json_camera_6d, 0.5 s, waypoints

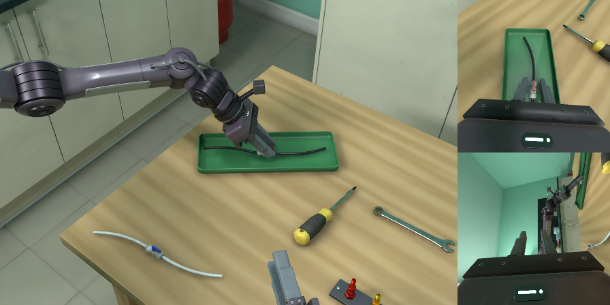R 74 167 795, -23 -83 51, -12 54 83, 30. L 93 -11 1224, 65 60 46, -12 69 -72, 24. Camera 885, -2 -71 -71
{"right": {"position": [0.074, 0.167, 0.795], "rotation": [0.967, -0.129, 0.220, -0.118, 0.540, 0.834], "gripper": 0.030}, "left": {"position": [0.093, -0.011, 1.224], "rotation": [0.747, -0.414, -0.520, -0.119, 0.686, -0.717], "gripper": 0.024}}

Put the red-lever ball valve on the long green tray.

{"right": {"position": [0.074, 0.166, 0.795], "rotation": [0.967, -0.129, 0.218, -0.116, 0.540, 0.834], "gripper": 0.030}, "left": {"position": [0.067, -0.063, 1.177], "rotation": [0.746, -0.416, -0.520, -0.118, 0.686, -0.718], "gripper": 0.024}}
